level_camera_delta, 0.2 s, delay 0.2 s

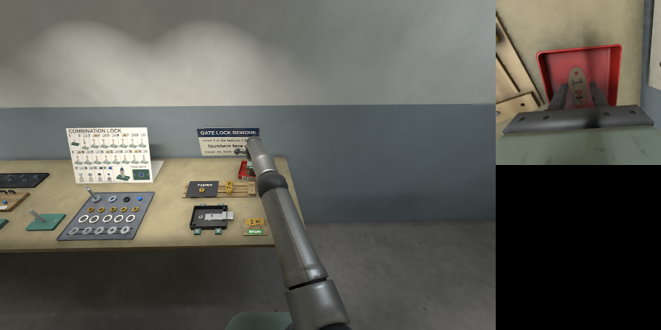R 22 727 789, -3 98 20, 16 -19 97, 44. Camera 750, 0 65 76, 100 0 0

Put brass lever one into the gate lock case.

R500491498500500500506
